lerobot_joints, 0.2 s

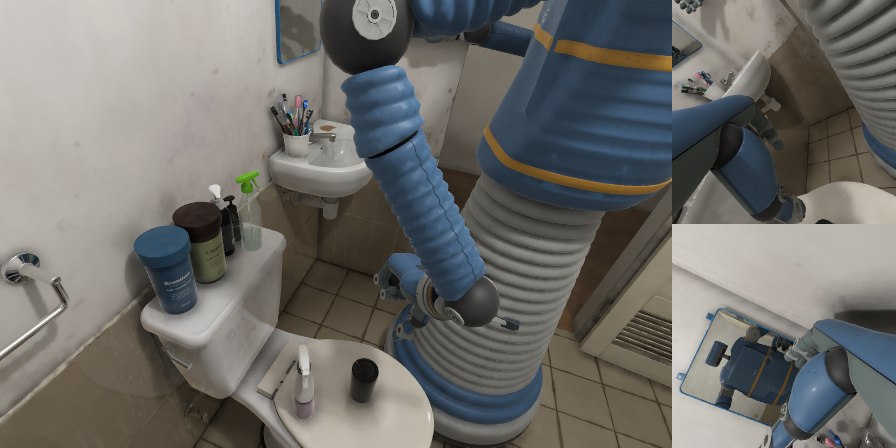R joints 161 128 -12 142 -39 35 -5, 563 -256 1249, 67 74 11, 74 -66 -8, 154, tips 26 -17 196, 37 167 199, 7 168 200, -22 168 194. L joints 71 29 -9 105 -67 76 -46, 278 372 684, 29 -6 -95, -41 90 -18, 64, tips 27 -11 198, 27 -133 200, 10 -70 120, -18 -65 107. Torso joints 447. Camera 253 954 1330, 25 -77 -59, -93 -36 6
{"right_j1.pos": 161.2, "right_j2.pos": 127.8, "right_j3.pos": -12.3, "right_j4.pos": 141.8, "right_j5.pos": -38.7, "right_j6.pos": 34.9, "right_j7.pos": -5.5, "right_grip.pos": 100, "right_thumb_x.pos": 26.3, "right_thumb_y.pos": -17.3, "right_thumb_z.pos": 196.4, "right_index_x.pos": 37.1, "right_index_y.pos": 167.0, "right_index_z.pos": 198.5, "right_middle_x.pos": 7.0, "right_middle_y.pos": 167.8, "right_middle_z.pos": 199.6, "right_ring_x.pos": -22.1, "right_ring_y.pos": 168.4, "right_ring_z.pos": 193.7, "left_j1.pos": 71.1, "left_j2.pos": 29.0, "left_j3.pos": -8.6, "left_j4.pos": 104.9, "left_j5.pos": -67.5, "left_j6.pos": 76.0, "left_j7.pos": -46.4, "left_grip.pos": 42, "left_thumb_x.pos": 26.6, "left_thumb_y.pos": -11.3, "left_thumb_z.pos": 198.0, "left_index_x.pos": 26.5, "left_index_y.pos": -133.5, "left_index_z.pos": 199.9, "left_middle_x.pos": 10.5, "left_middle_y.pos": -69.9, "left_middle_z.pos": 119.8, "left_ring_x.pos": -18.5, "left_ring_y.pos": -64.5, "left_ring_z.pos": 106.8, "t1.pos": 446.7}

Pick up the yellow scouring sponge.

{"right_j1.pos": 161.1, "right_j2.pos": 127.6, "right_j3.pos": -12.2, "right_j4.pos": 141.8, "right_j5.pos": -38.5, "right_j6.pos": 34.9, "right_j7.pos": -5.5, "right_grip.pos": 100, "right_thumb_x.pos": 26.3, "right_thumb_y.pos": -17.3, "right_thumb_z.pos": 196.4, "right_index_x.pos": 37.1, "right_index_y.pos": 167.0, "right_index_z.pos": 198.5, "right_middle_x.pos": 7.0, "right_middle_y.pos": 167.8, "right_middle_z.pos": 199.6, "right_ring_x.pos": -22.1, "right_ring_y.pos": 168.4, "right_ring_z.pos": 193.7, "left_j1.pos": 79.4, "left_j2.pos": 28.7, "left_j3.pos": -7.0, "left_j4.pos": 114.7, "left_j5.pos": -62.0, "left_j6.pos": 74.4, "left_j7.pos": -44.7, "left_grip.pos": 35, "left_thumb_x.pos": 26.6, "left_thumb_y.pos": -21.3, "left_thumb_z.pos": 198.0, "left_index_x.pos": 26.5, "left_index_y.pos": -129.5, "left_index_z.pos": 199.9, "left_middle_x.pos": 10.5, "left_middle_y.pos": -69.9, "left_middle_z.pos": 119.7, "left_ring_x.pos": -18.2, "left_ring_y.pos": -64.7, "left_ring_z.pos": 106.7, "t1.pos": 446.7}
